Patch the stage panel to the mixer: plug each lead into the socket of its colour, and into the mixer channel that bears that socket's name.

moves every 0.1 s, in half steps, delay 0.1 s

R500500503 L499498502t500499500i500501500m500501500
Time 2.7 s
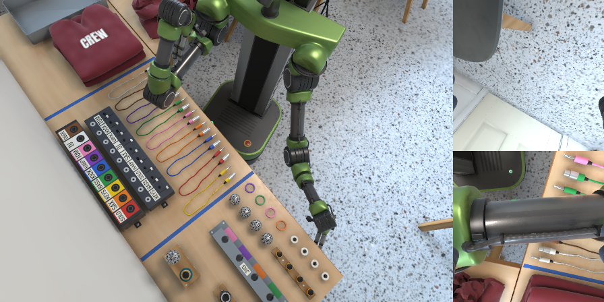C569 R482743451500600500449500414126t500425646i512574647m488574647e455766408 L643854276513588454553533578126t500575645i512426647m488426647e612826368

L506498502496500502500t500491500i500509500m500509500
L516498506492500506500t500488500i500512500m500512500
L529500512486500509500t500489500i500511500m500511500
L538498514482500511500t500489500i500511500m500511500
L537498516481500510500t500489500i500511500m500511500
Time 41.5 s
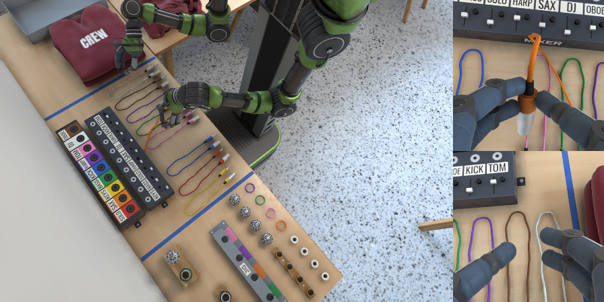C569 R417769436457583464435500576022t500480645i512519647m488519646e512745480 L462767377464589471436500577009t500514644i512490647m488486645e574745393

R582550452530478481500
R584556452532476478500
R587560454534476476500
R585562457534476476500
R585564460531476477500
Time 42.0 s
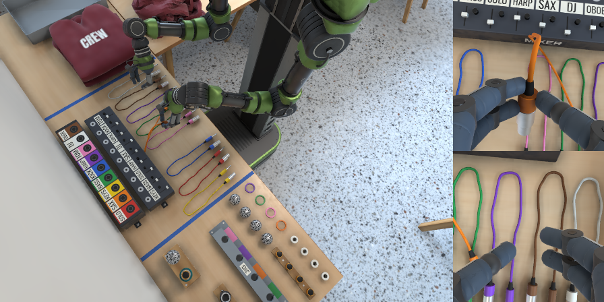C569 R434780426476595478423495564022t500480645i512519647m488519646e512745481 L462767377464589471436500577009t500514644i512490647m488486645e574745393

R582566463531476477500
R579566468531478477500
R570562471530480478500
R557552478523482483500
R543540484517486486500
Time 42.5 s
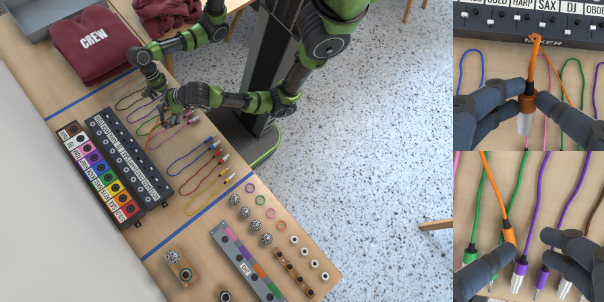C569 R451795417496600499413497549022t500480645i512519647m488519646e507745478 L462767377464589471436500577009t500514644i512490647m488486645e574745393

R526524491509492492500
hold
hold
R502498501500500500500
hold
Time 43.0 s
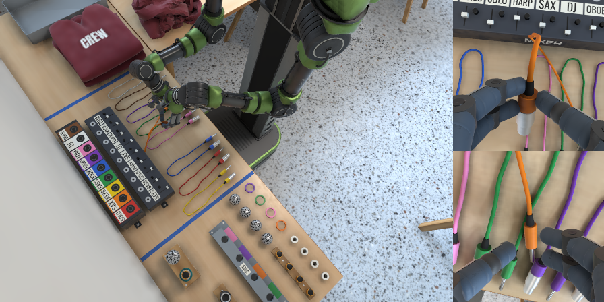C569 R457801415502600507410499543022t500480645i512519647m488519646e504745476 L462767377464589471436500577009t500514644i512490647m488486645e574745393

R500502500
R500514500
R497530500500502500500
R497542500500504500500
R496546502
R499540502
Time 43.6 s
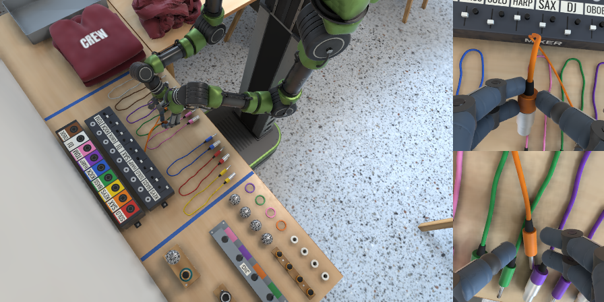C569 R456805415502600507410499544022t500480645i512519647m488519646e504745476 L462767377464589471436500577009t500514644i512490647m488486645e574745393

R499530502t500503500i500495500m500497500
R500520500t500504500m500496500
R503512500i500495500
Rt500504500i500495500m500496500
R504504501498502499500t500504500i500495500m500496500
